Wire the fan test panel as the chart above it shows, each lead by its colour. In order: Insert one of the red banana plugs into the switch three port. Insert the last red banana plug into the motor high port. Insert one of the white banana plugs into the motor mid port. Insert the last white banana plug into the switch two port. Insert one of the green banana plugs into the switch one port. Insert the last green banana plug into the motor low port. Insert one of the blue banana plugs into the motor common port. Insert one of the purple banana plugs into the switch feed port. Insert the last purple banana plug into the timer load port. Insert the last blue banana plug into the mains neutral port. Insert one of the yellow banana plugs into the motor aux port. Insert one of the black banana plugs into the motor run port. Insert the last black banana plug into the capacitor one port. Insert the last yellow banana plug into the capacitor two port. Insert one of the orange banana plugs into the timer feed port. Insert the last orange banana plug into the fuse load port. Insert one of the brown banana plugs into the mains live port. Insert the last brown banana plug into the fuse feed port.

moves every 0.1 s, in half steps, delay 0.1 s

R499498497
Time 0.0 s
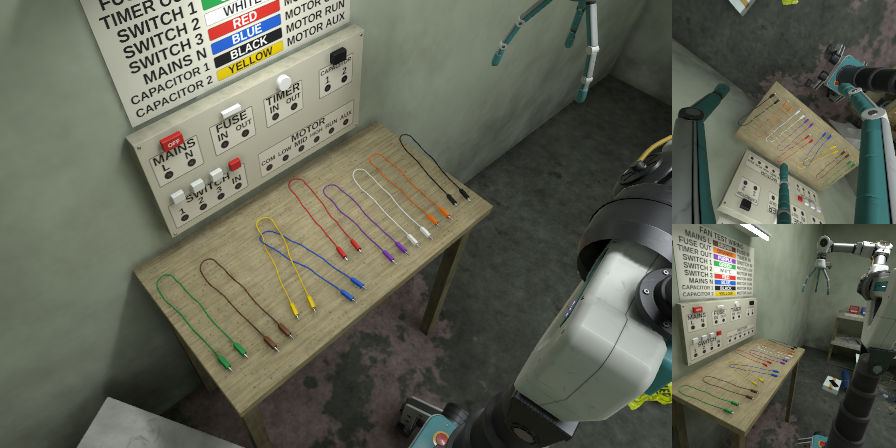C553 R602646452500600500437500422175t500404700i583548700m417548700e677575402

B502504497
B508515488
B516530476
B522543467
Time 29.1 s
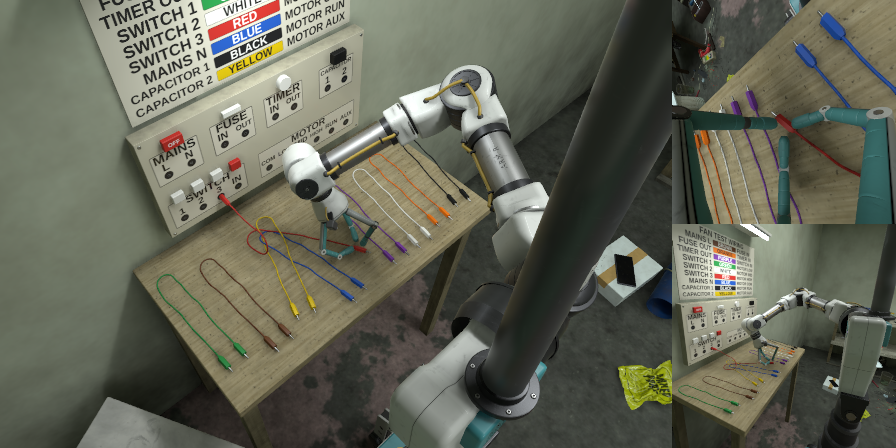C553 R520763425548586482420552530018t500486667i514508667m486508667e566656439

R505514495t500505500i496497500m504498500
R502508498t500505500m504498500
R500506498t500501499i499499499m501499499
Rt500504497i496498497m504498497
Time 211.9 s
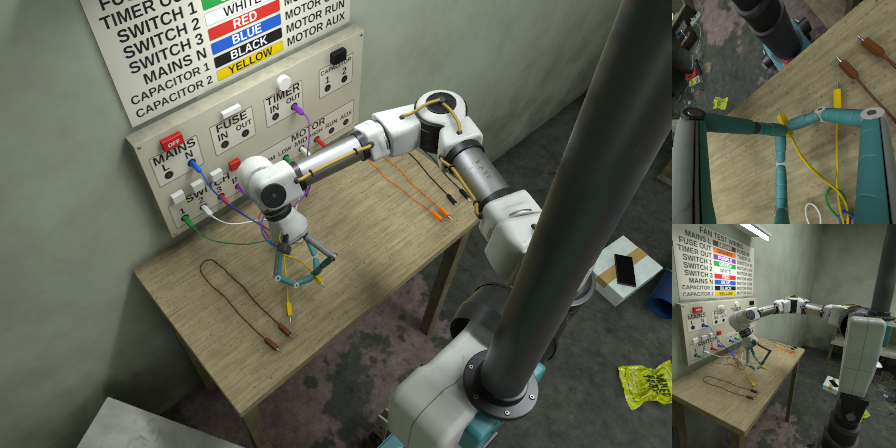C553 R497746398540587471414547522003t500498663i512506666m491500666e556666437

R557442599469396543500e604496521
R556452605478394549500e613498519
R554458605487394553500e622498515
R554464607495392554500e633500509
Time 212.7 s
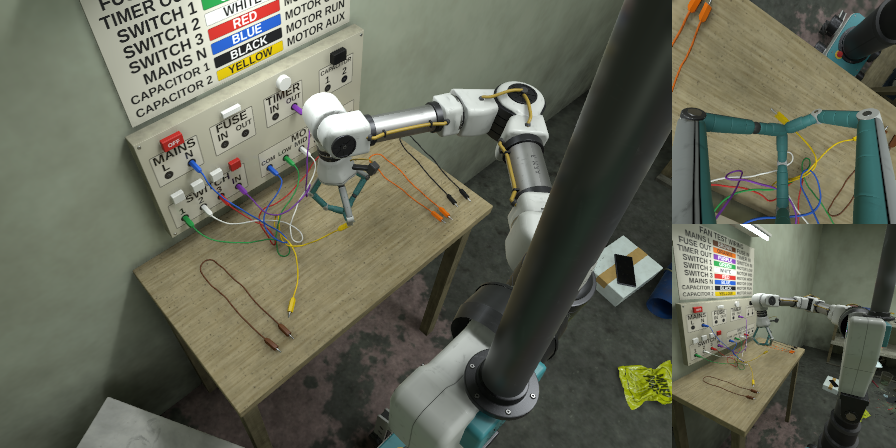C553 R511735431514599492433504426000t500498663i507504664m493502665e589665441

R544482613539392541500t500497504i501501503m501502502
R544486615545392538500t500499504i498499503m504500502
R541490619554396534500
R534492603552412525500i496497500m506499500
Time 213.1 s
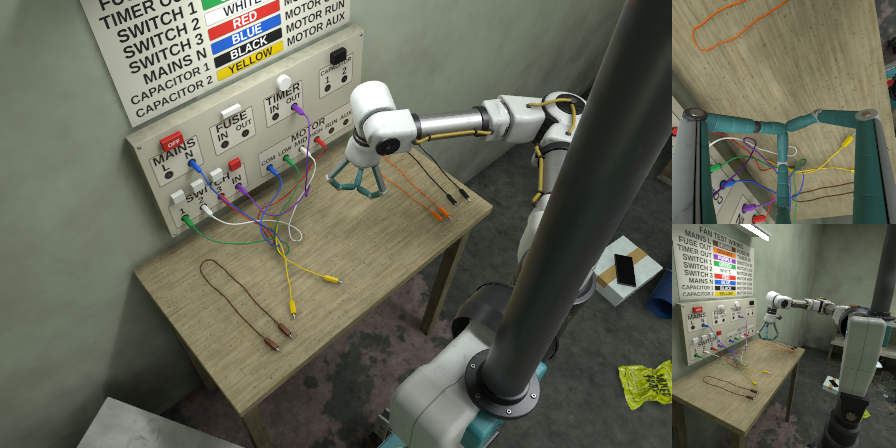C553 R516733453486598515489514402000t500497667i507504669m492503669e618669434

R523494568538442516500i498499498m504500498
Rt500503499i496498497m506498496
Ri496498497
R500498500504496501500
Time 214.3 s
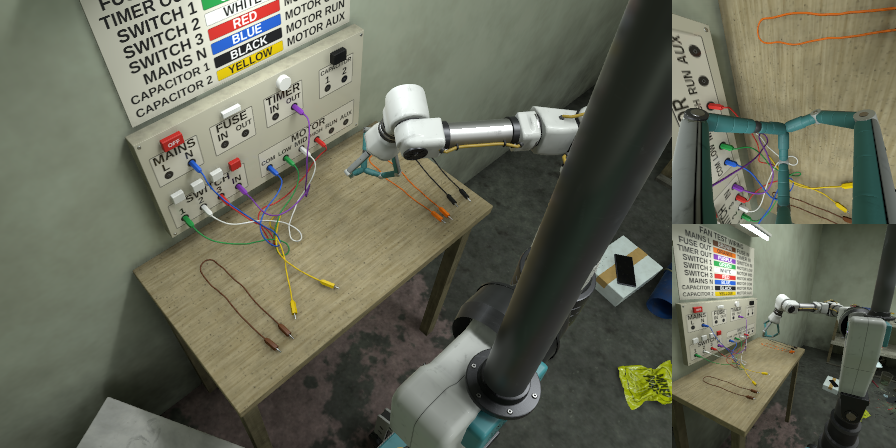C553 R519732463474593526512530406000t500497666i506504668m493503669e628670430

hold
hold
R499478484488498500500t500500499i498499498m503500498
R497462465473496501500t500493501i503502499m498503499
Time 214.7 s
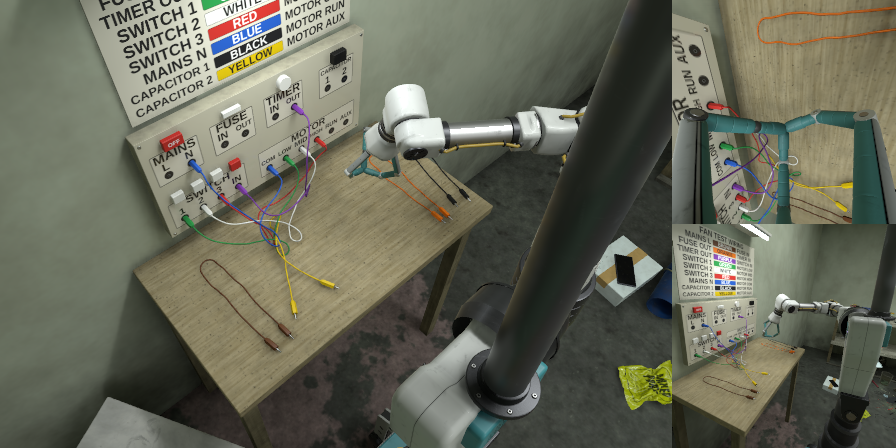C553 R519732462474593525513529405000t500497666i506504668m493503669e628670430

R487458426450496496500t500484501i510506500m490507499
R475472391430502492500t500480501i513508500m486509500
R465494370424526482500
R460512367426554471500t500495500m495503500
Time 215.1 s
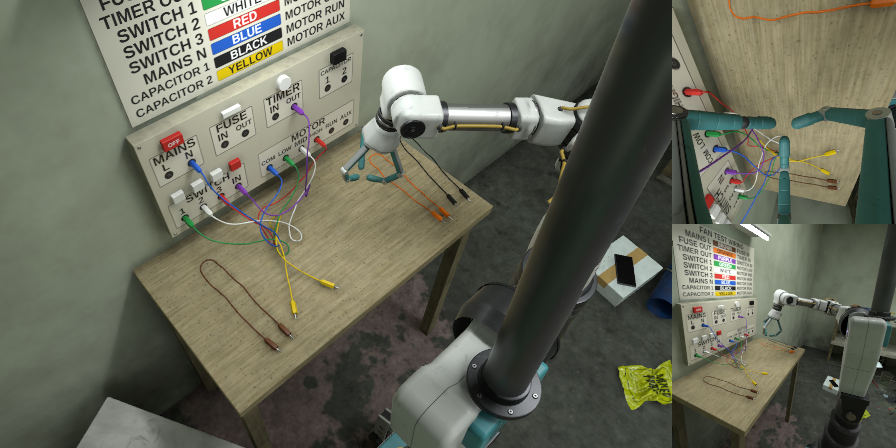C553 R517728450476597501513505401029t500479667i517511668m482511668e625668431

R460526374439578457500e403494535
R460532384456592446500e393492533
R462536394472598437500i500499500m500499500e388490530
R463538403485600434500t500501501m501499500
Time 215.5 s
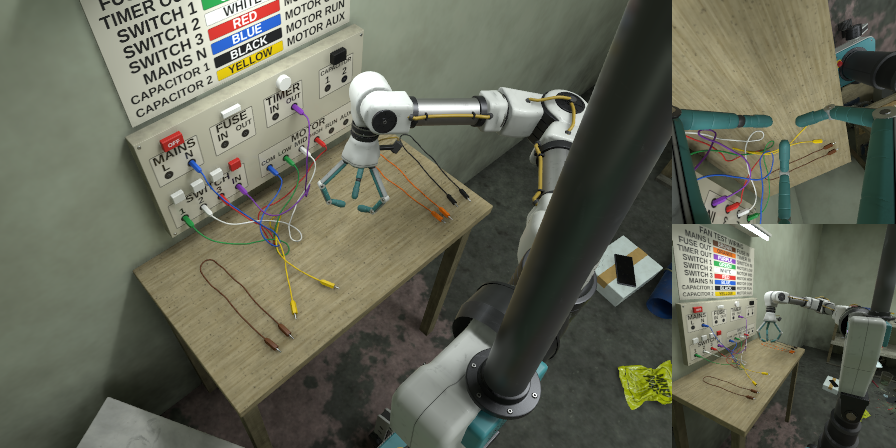C553 R511732427495597475464475410034t500477667i520512667m480512668e606667438

R463540411498600430500
R464542415508598430500
R465544421518596430500e364492507
R465546423527596430500e362490498
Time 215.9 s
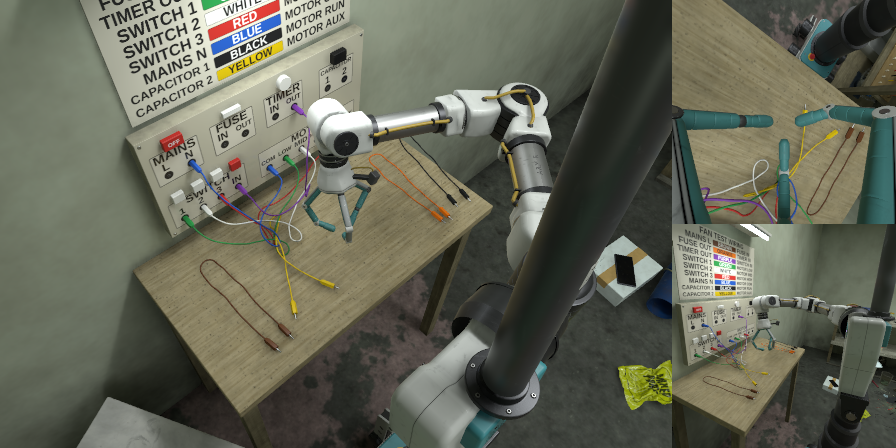C553 R507739414517595473419498442032t500477668i520511667m481512668e586666441

R463550429536594432500e355490491
R463554433544592433500e355496483
R463560441549588439500e355502472
R463562452550582445500
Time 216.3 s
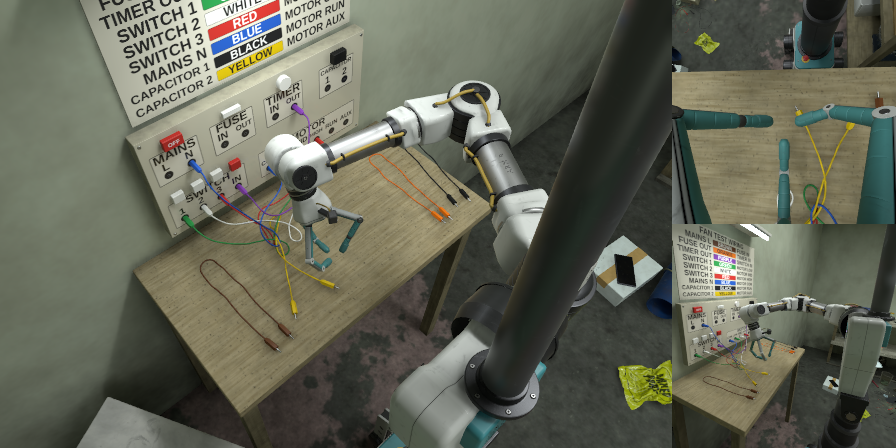C553 R503747404539589478408538490032t500477668i520511667m481512668e562664439

R466562468543568460500
R473560482531550476500
R481544494521532488500
R490526498
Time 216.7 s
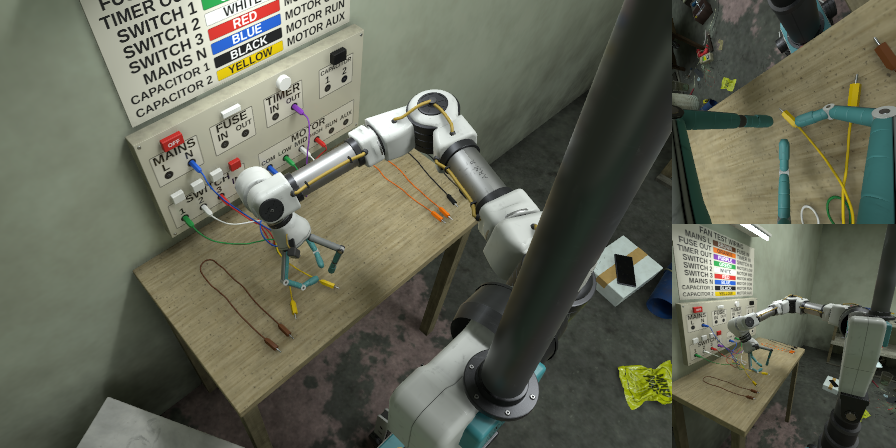C553 R499756401549585481418552525032t500477668i520511667m481512668e550666435

R494510499
hold
hold
hold
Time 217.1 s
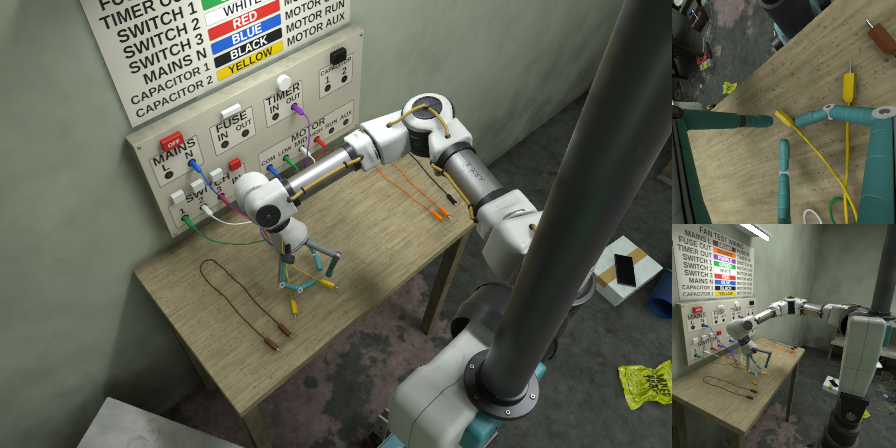C553 R498758401549585481420552530032t500477668i520511667m481512668e548668434

hold
R512510492500504502500t500505500i496498500m504497500
R521524488502508502500
R525534487502510502500t500505500i496498500m504497500
R523534488502510500500t500505500i496498500m505497500
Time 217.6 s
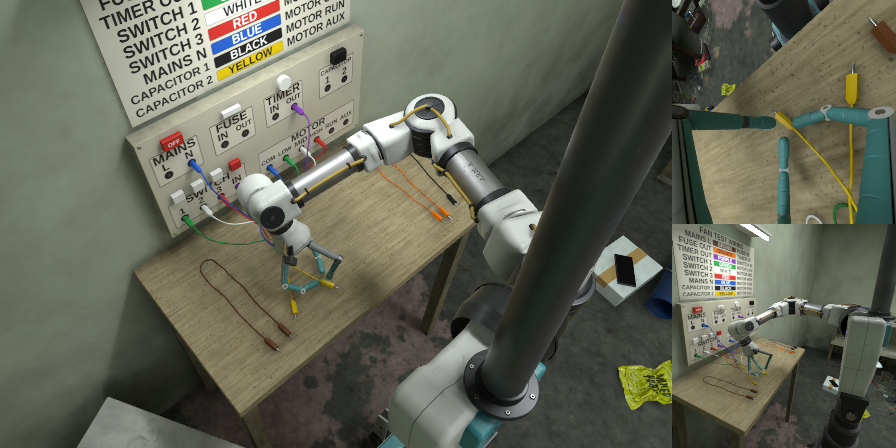C553 R500761400547586480421551533023t500483668i516509667m485509668e550669435

R514528493500506500500t500505500i496497500m505498500
R507520495t500505500i496497500m505498500
R501512496t500505500i496497500m505497500
Rt500505500i499500500m500499500
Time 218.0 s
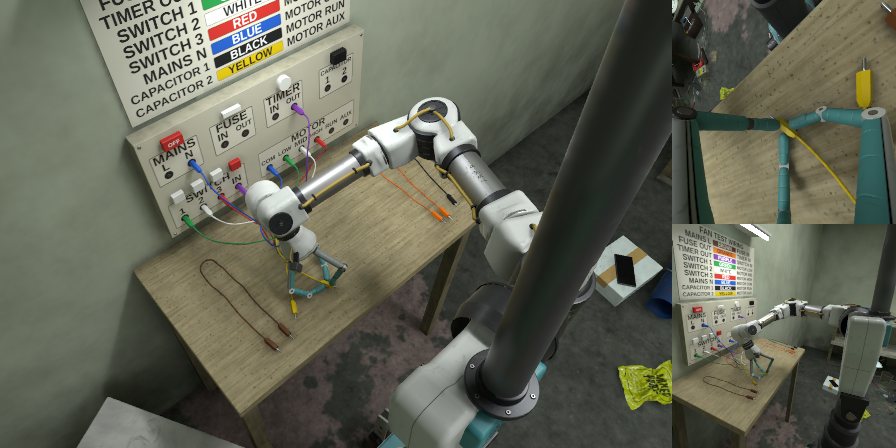C553 R502765399547586479422551535013t500488668i512506668m489506668e552671436

R501506496t500503498i497499498m503498498
Rt500504497i495498497m505498496
Rt500504497m505498497
hold
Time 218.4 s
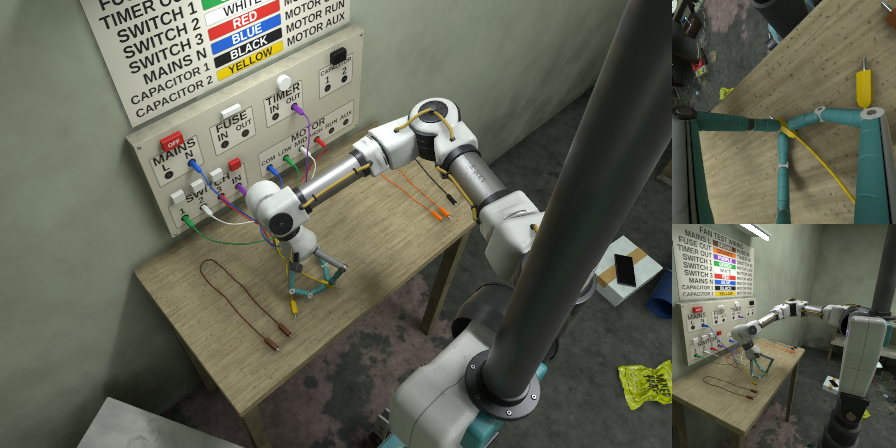C553 R502765399547586479421551535010t500490665i512505667m490505667e552672436

R500504498t500502500m505499498
hold
R500498498
R500492498
R500480498
R501470496t500501501i495499497m506499497e504480503
R501460496t500502499i494498497m506498497
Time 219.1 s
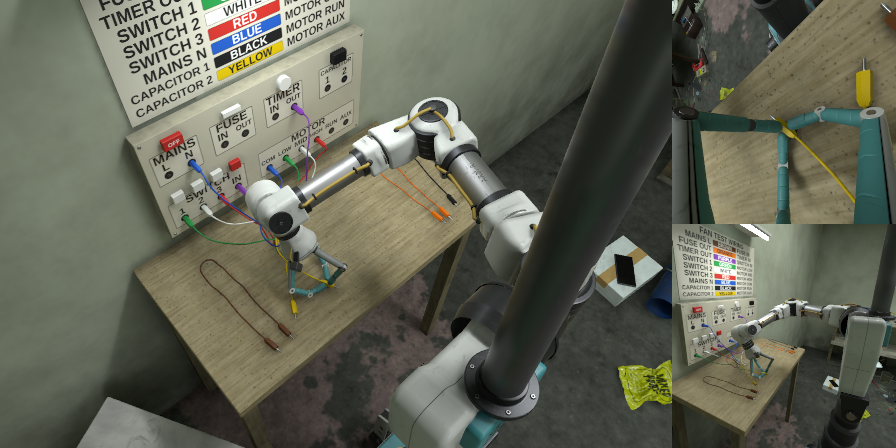C553 R502764399547586479422551535009t500491665i512505667m490505667e552671436

R501458496t500503498m507497496
R500466498t500503498i493497497
Ri492497496m508497495
Ri491497495m509497494
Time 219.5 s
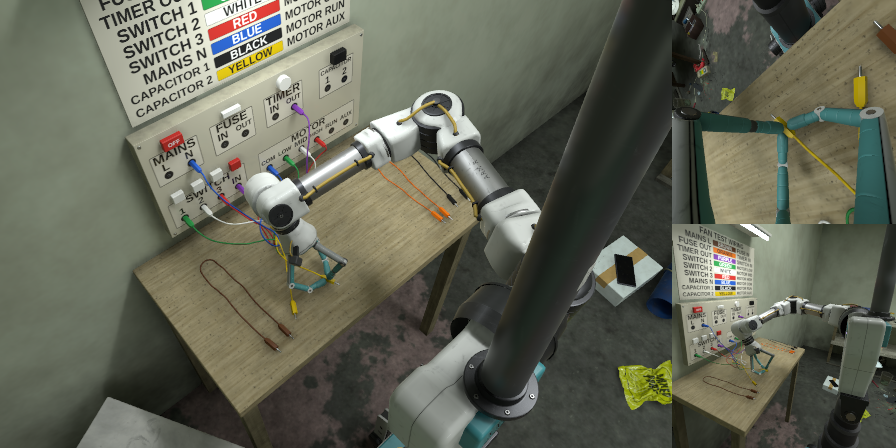C553 R502758399546586479421551535007t500493664i511505667m490504667e553667436

Rt500502499i490497494m511497494
hold
hold
Rt500502500
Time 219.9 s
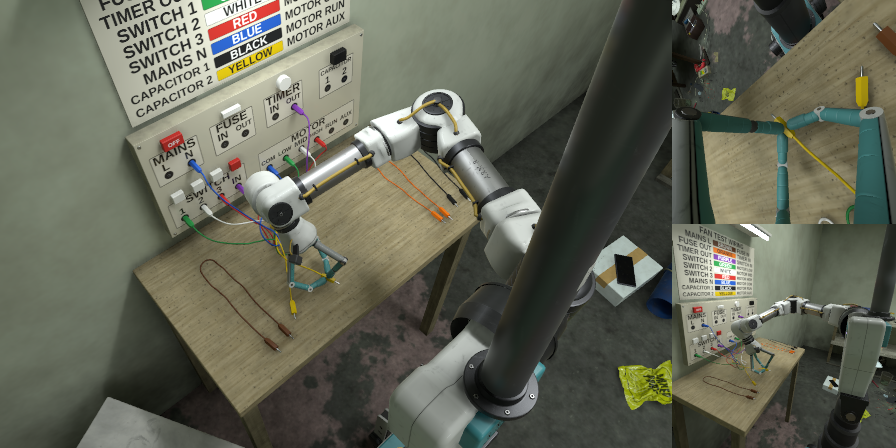C553 R502758399547586479422551535007t500494663i512505667m490504667e553667436

hold
Ri489497494
R504482499498496502500t500501500m512498493
R510458502495490503500
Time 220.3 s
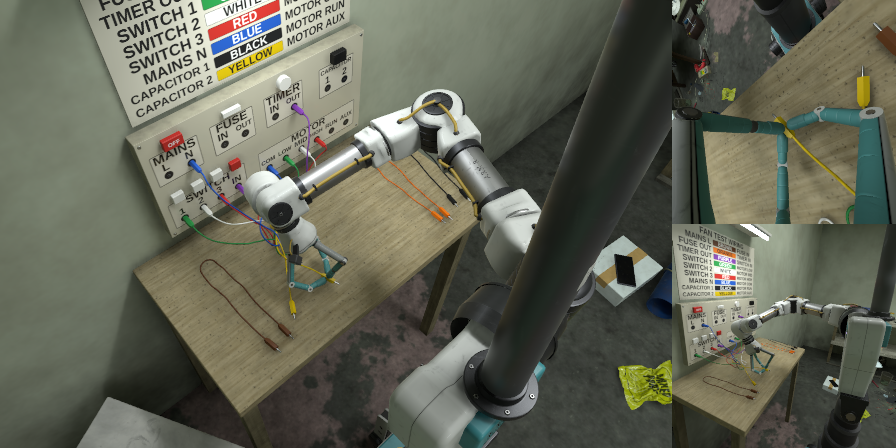C553 R502757399547586479421551535007t500494664i511505667m490504667e553667436

R522432521486472507500
R532418545473448513500
R540418573461424519500i489498494
R544426593458408526500e580470516
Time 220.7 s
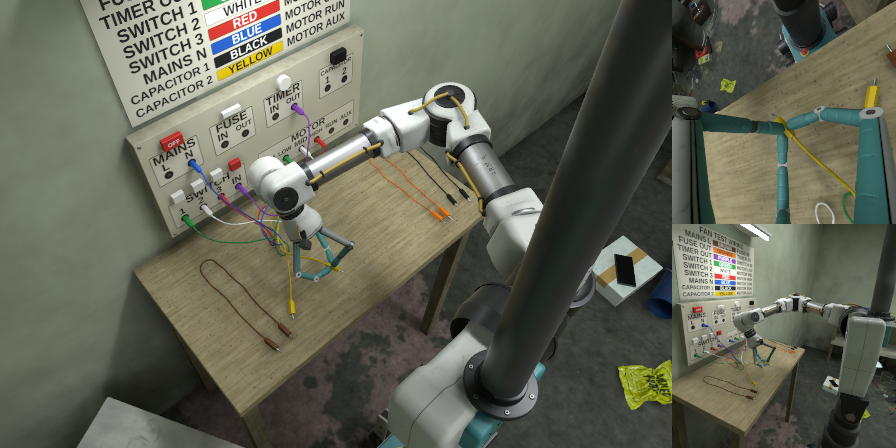C553 R506747405546586479413549511007t500494664i511505667m490504667e560663438

R546438605463398533500t500500501m512499493e593458513
R547446610472394539500e604464511
R545454609483392543500e621480508
R545462611493390545500e634496505
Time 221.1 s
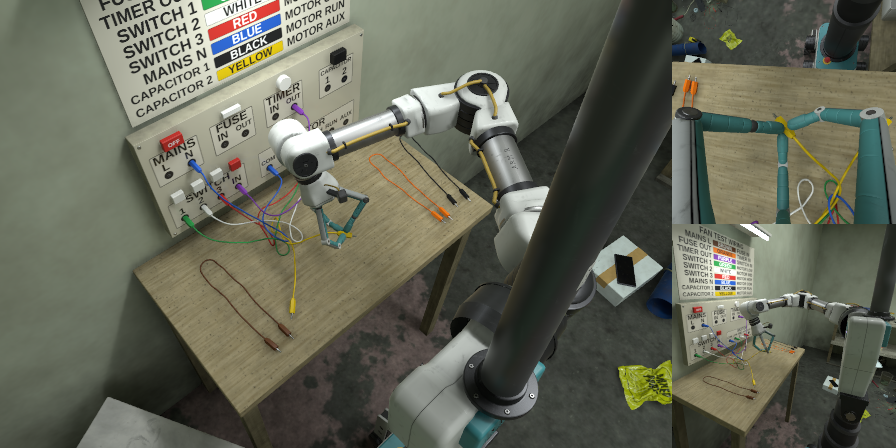C553 R511739420540591485413532462007t500494664i511505667m490504667e571659440

R542466613501390545500e641502498
R540472612509388545500
R538476614518390540500
R538480616527390538500
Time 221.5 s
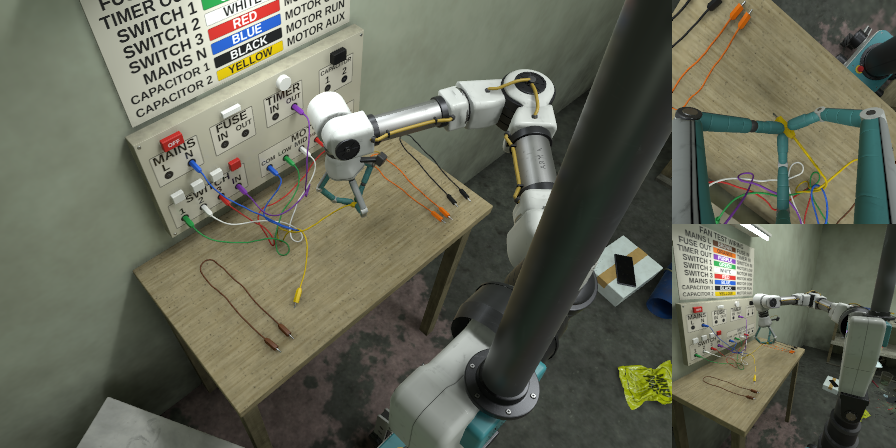C553 R517735441516599505450513415007t500494665i511506667m490504667e597659439

R535486619538392532500
R534488621545392530500
R530494624554396525500m513499492
R527498630563398521500
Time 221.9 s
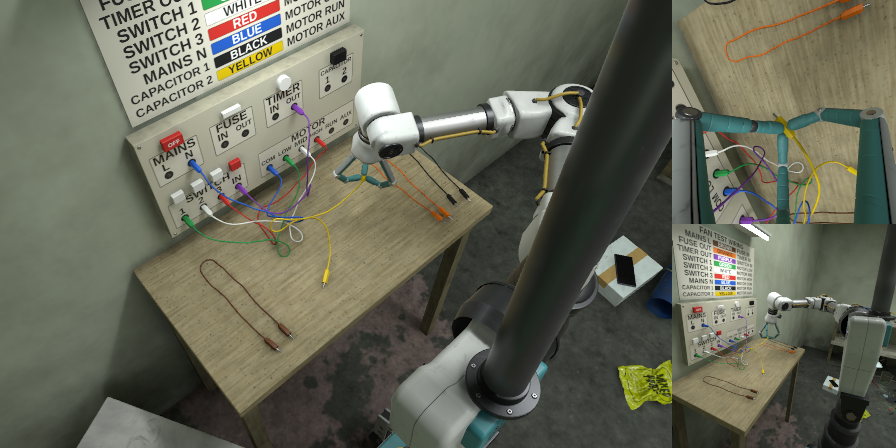C553 R521733462489596527500527404007t500494665i511506667m490504667e620664433

R521506639572404519500t500500501
R515512648578410516500
R504520652577426514500
R490528651569446514500m513499493
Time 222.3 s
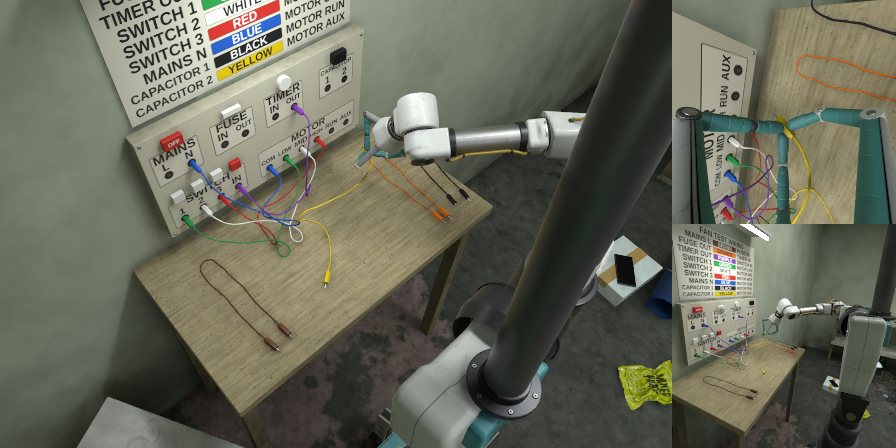C553 R521734487462579549537561430008t500493665i511506667m490504667e636670425

R476532630548466514500
R469532600529482510500
R470524565
R478514536
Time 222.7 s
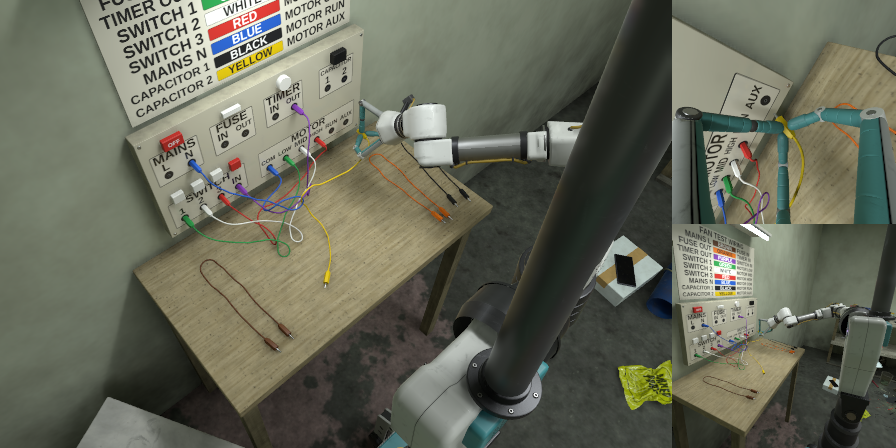C553 R517737504451566557542576450008t500493665i511506667m490504667e636673425

hold
Rm513500493
hold
hold
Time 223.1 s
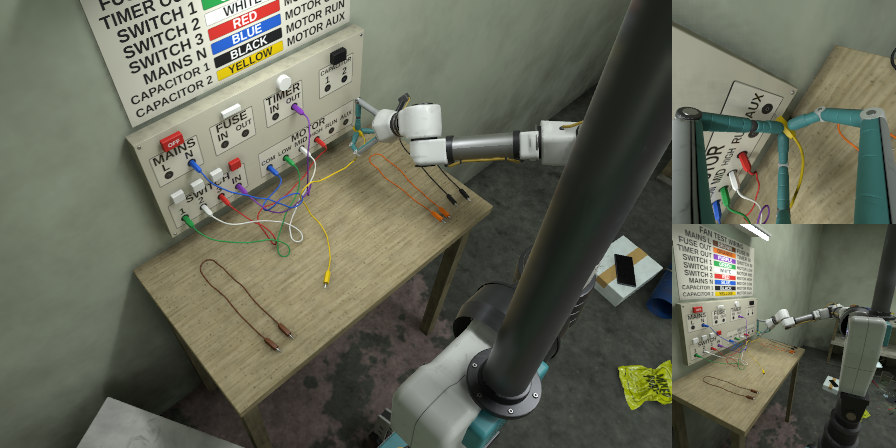C553 R515739508450564558542577451008t500493666i512506667m490505667e633674427

hold
R498496498
hold
hold
hold
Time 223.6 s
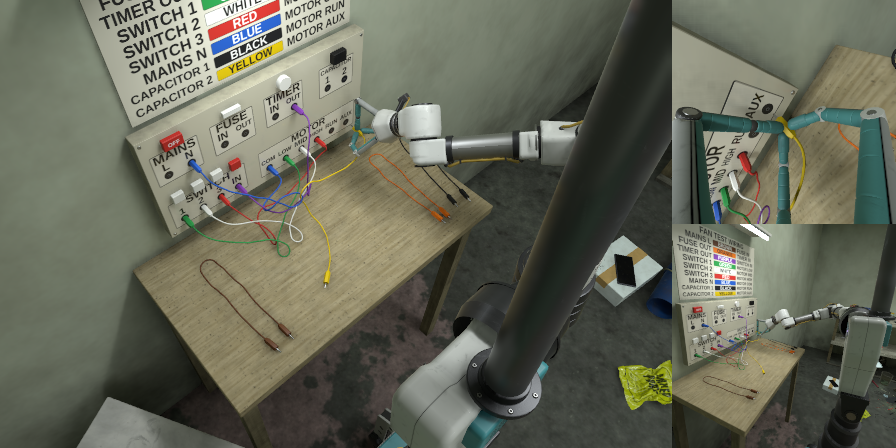C553 R515739508450564558542577451008t500493666i512506667m490505667e633674427

hold
R491498506500496500500
R483498515500494500500
R478500518
R481500514
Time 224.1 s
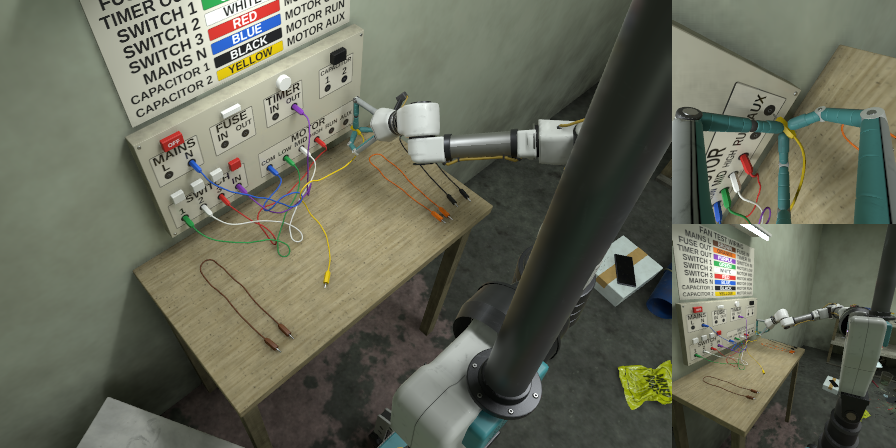C553 R513739510449564557543577452008t500493666i512506667m490505667e631674428

R487498505
R492496500
R498496500
R500498500502500500500
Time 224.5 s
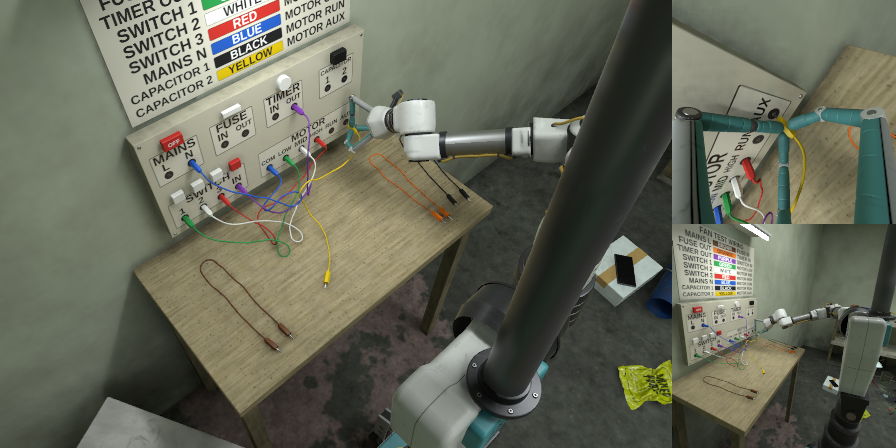C553 R512739511448564556543577452008t500493666i512506667m491505667e629674429

R500496500504500503500
R500494500509500506500m512498493
R500492502517500516500
R500492500526500524500i488498494
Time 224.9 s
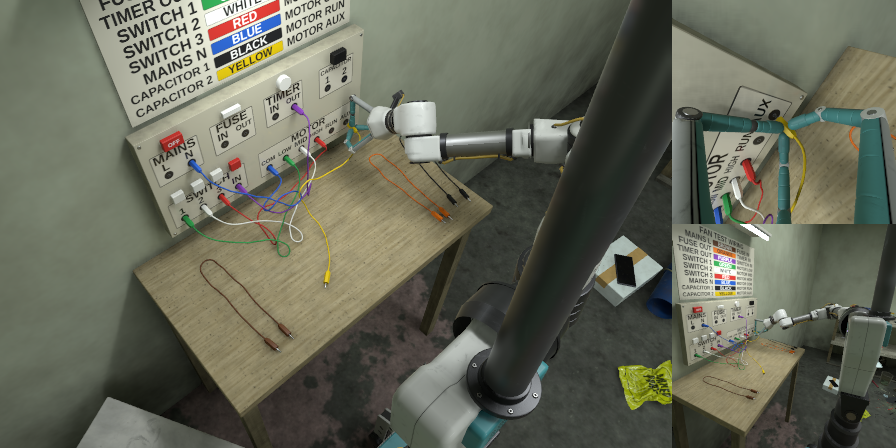C553 R511738511447561559541579455008t500493666i512506667m491506667e630675428

R498492498533500529500t500503497i490495495m509495495
R497496495533498529500
R497498493524498521500
R497500493514496513500t500503499i489496495m511495494
